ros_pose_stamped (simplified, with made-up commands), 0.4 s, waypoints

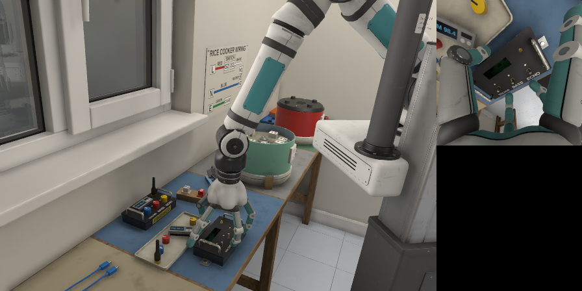R 89 461 49, 1 0 -100, -63 -78 0, 94, tips 0 -63 147, 110 -35 132, 30 41 146, -30 42 146, -110 -36 132. Base. Camera -634 648 579, 91 -19 -37, -18 -98 7
pose: {position: {x: 0.0891, y: 0.4612, z: 0.0487}, orientation: {x: -0.943, y: 0.333, z: -0.003, w: 0.000}}
gripper: {position: 0.0941}
thumb: {thumb_x: 0.0000, thumb_y: -0.0626, thumb_z: 0.1468}
index: {index_x: 0.1095, index_y: -0.0352, index_z: 0.1323}
middle: {middle_x: 0.0298, middle_y: 0.0409, middle_z: 0.1463}
ring: {ring_x: -0.0305, ring_y: 0.0422, ring_z: 0.1463}
little: {little_x: -0.1099, little_y: -0.0356, little_z: 0.1316}
base: {forward: 0.0000, left: 0.0000, turn_left: 0.000}

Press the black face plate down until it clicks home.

pose: {position: {x: 0.0878, y: 0.4633, z: 0.0485}, orientation: {x: -0.943, y: 0.332, z: -0.001, w: 0.000}}
gripper: {position: 0.0749}
thumb: {thumb_x: 0.0000, thumb_y: -0.0472, thumb_z: 0.1468}
index: {index_x: 0.1130, index_y: -0.0362, index_z: 0.1291}
middle: {middle_x: 0.0258, middle_y: 0.0357, middle_z: 0.1464}
ring: {ring_x: -0.0255, ring_y: 0.0355, ring_z: 0.1463}
little: {little_x: -0.1132, little_y: -0.0366, little_z: 0.1285}
base: {forward: -0.0001, left: 0.0003, turn_left: 0.000}
